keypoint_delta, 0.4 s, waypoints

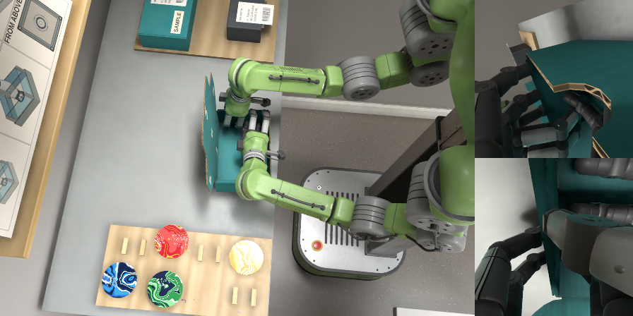R -20 1253 586, -16 99 1, -6 0 -100, 3, tips 18 -8 145, 18 11 142, -18 12 144, -18 -7 145. L 47 1229 561, 3 42 91, -28 88 -39, 38, tips 18 21 147, 18 -34 148, -18 -24 147, -18 21 146. Base. Camera 1287, 0 94 34, 100 0 0

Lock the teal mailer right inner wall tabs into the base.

R499500500501500496502500505t500518490i500477487m500481492r500522488 L502517498504494502498512495t500499500i500523495m500506499r500500500 B500500500
